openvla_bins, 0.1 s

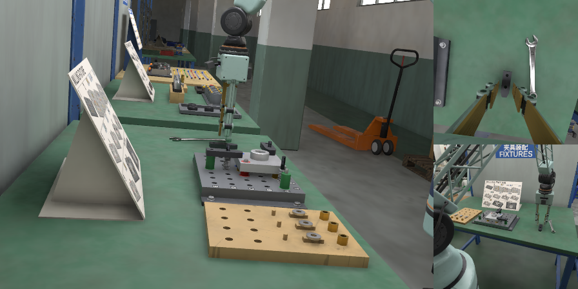R 27 -45 1634, -10 97 22, -13 -23 96, 42. Camera 351, 10 -97 -22

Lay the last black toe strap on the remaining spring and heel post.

127 136 130 128 128 128 61
